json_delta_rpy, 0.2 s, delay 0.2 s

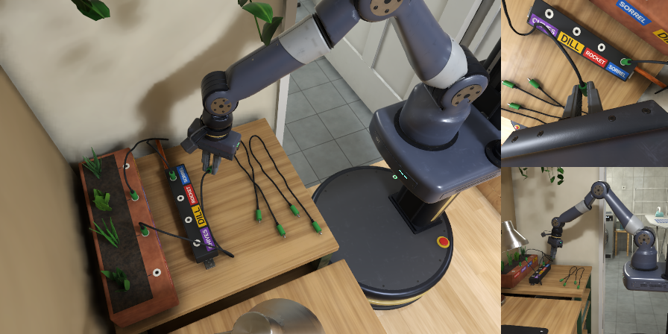R 628 -87 126, 19 6 -98, 72 -69 10, 12. Base. Camera 740 435 906, -21 -52 -83, -92 39 0

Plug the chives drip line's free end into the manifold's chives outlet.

{"arm": {"position": {"x": 25.1, "y": 37.2, "z": -6.4}, "rotation": {"roll": 7.2, "pitch": -6.8, "yaw": -2.7}, "grip": 0.00}}
